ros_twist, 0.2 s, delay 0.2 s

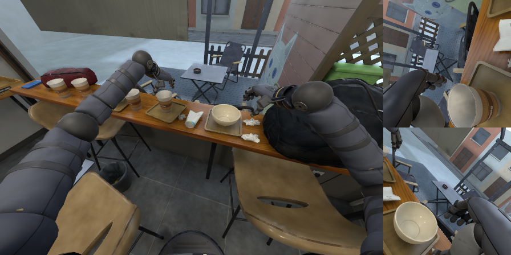R 564 -238 1186, 37 8 -93, 91 19 37, 60, tips 15 10 125, 21 84 125, 4 84 125, -12 85 122, -27 86 109. L 767 152 1148, 32 29 -90, -67 74 0, 96, tips 15 13 123, 21 -106 124, 4 -106 125, -13 -107 122, -28 -103 103. Base. Head 0 45. Camera 132 -1 1493, 71 0 -71, 0 -100 0

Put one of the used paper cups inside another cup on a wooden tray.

right_twist: {linear: {x: 0.000, y: 0.000, z: 0.000}, angular: {x: 0.00, y: 0.00, z: 0.00}}
right_gripper: {position: 0.060}
right_thumb: {thumb_x: 0.000, thumb_y: 0.000, thumb_z: 0.000}
right_index: {index_x: 0.000, index_y: 0.000, index_z: 0.000}
right_middle: {middle_x: 0.000, middle_y: 0.000, middle_z: 0.000}
right_ring: {ring_x: 0.000, ring_y: 0.000, ring_z: 0.000}
right_little: {little_x: 0.000, little_y: 0.000, little_z: 0.000}
left_twist: {linear: {x: 0.001, y: 0.003, z: -0.091}, angular: {x: 0.00, y: 0.00, z: 0.00}}
left_gripper: {position: 0.096}
left_thumb: {thumb_x: 0.000, thumb_y: 0.000, thumb_z: 0.000}
left_index: {index_x: 0.000, index_y: 0.000, index_z: 0.000}
left_middle: {middle_x: 0.000, middle_y: 0.000, middle_z: 0.000}
left_ring: {ring_x: 0.000, ring_y: 0.000, ring_z: 0.000}
left_little: {little_x: 0.000, little_y: 0.000, little_z: 0.000}
cmd_vel: {linear: {x: 0.000, y: 0.000}, angular: {z: 0.00}}
head: {pan: 0.00, tilt: 0.00}
